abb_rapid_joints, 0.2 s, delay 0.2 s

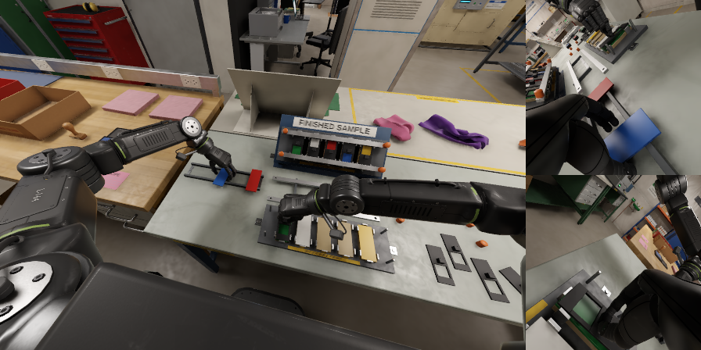R joints 84 41 -110 123 80 -28 -16, 357 1 928, 6 13 -99, -10 99 13, 3, tips 14 27 104, 13 49 106, 6 38 53, -9 36 47, -18 35 43. L joints 66 56 -81 82 115 -67 -81, 498 255 899, 0 0 -100, 9 100 0, 50, tips 13 -8 105, 19 -71 106, 6 -71 106, -9 -34 55, -18 -32 50. Torso joints 762. Base. Camera 127 18 1425, 60 14 -79, 22 -97 0
T_ROB_R: MoveAbsJ [84.0,40.8,-110.1,123.0,80.3,-28.5,-16.5], vmax, fine, tool0;
T_ROB_R: g_MoveTo 3.4;
T_ROB_R: Set_thumb [13.8,27.4,103.9];
T_ROB_R: Set_index [13.2,48.7,105.6];
T_ROB_R: Set_middle [5.7,38.0,52.8];
T_ROB_R: Set_ring [-8.8,36.2,47.3];
T_ROB_R: Set_little [-18.2,34.7,42.9];
T_ROB_L: MoveAbsJ [66.1,56.1,-81.1,82.2,115.5,-67.0,-80.8], vmax, fine, tool0;
T_ROB_L: g_MoveTo 49.7;
T_ROB_L: Set_thumb [12.8,-8.3,104.7];
T_ROB_L: Set_index [19.5,-70.6,105.7];
T_ROB_L: Set_middle [5.8,-70.6,105.7];
T_ROB_L: Set_ring [-8.6,-33.9,55.2];
T_ROB_L: Set_little [-18.3,-32.3,49.5];
Set_torso [762.3];
Set_base [0.0,0.0,0.0];

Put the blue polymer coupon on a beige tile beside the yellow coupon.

T_ROB_R: MoveAbsJ [86.5,37.8,-111.2,120.8,85.0,-32.6,-16.5], vmax, fine, tool0;
T_ROB_R: g_MoveTo 0.0;
T_ROB_R: Set_thumb [12.8,40.4,99.9];
T_ROB_R: Set_index [15.8,33.6,99.5];
T_ROB_R: Set_middle [5.7,38.1,52.8];
T_ROB_R: Set_ring [-9.1,35.6,46.9];
T_ROB_R: Set_little [-17.9,34.6,42.9];
T_ROB_L: g_MoveTo 49.9;
T_ROB_L: Set_thumb [12.9,-8.3,104.7];
T_ROB_L: Set_index [19.5,-70.8,105.7];
T_ROB_L: Set_middle [5.8,-70.7,105.7];
T_ROB_L: Set_ring [-8.6,-34.0,55.3];
T_ROB_L: Set_little [-18.1,-32.4,49.5];
Set_base [0.0,0.1,0.0];
